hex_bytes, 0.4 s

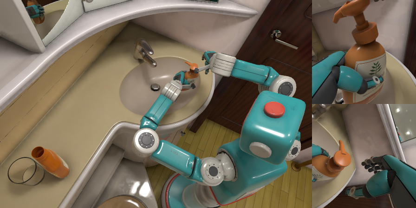R 243 572 504, 11 98 19, -9 -18 98, 49, tips 10 1 83, 14 60 83, 3 61 83, -8 61 80, -18 62 71. L 205 679 512, 71 65 29, 18 23 -96, 36, tips 20 -8 81, 13 -55 83, 2 -53 83, -9 -52 80, -18 -50 73. Camera 1630, 8 87 49, 100 -10 0

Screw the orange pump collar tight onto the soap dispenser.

8008008008008008003988008008008008008008008008008008008008008008008BD7AF9826EA796923AB5800800800800800800800800800800800800800800800
